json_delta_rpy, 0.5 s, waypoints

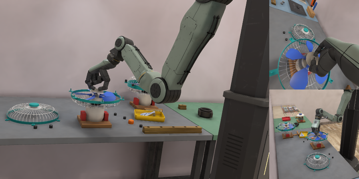R 636 -59 164, -6 0 -100, 97 25 -6, 7, tips 23 36 129, 24 72 131, 8 54 76, -14 51 68. Base. Camera -369 885 466, 62 -76 -20, -75 -65 12

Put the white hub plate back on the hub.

{"arm": {"position": {"x": 0.2, "y": 0.1, "z": -6.1}, "grip": 0.00, "thumb": {"thumb_x": 0.4, "thumb_y": 4.6, "thumb_z": -2.9}, "index": {"index_x": 1.1, "index_y": -7.0, "index_z": -3.4}, "middle": {"middle_x": 0.0, "middle_y": 0.1, "middle_z": 0.0}, "ring": {"ring_x": 0.0, "ring_y": 0.0, "ring_z": -0.1}}}
